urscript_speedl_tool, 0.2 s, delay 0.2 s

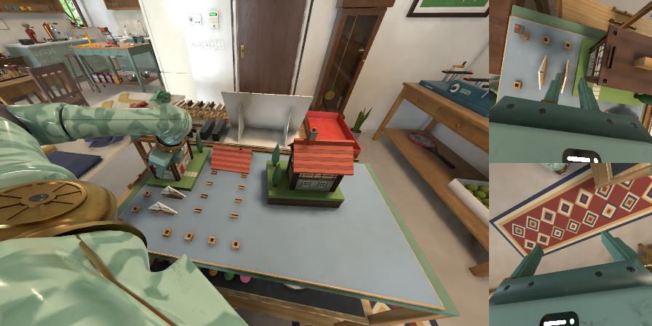R 476 294 -274, 1 100 0, 35 0 94, 110. L -270 381 390, -44 89 9, 17 -1 99, 31. Base. Head 39 42. Camera 537, 0 67 74, 100 0 0

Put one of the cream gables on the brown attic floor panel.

speedl(in_tool([0.000, 0.000, 0.000, 0.00, 0.00, 0.00]), a=5) # right
rq_move(0) # right
speedl(in_tool([-0.032, 0.002, 0.057, 0.00, -0.04, -0.01]), a=5) # left
rq_move(185) # left
set_base([0.000, 0.000, 0.00])
set_head([0.00, 0.00])
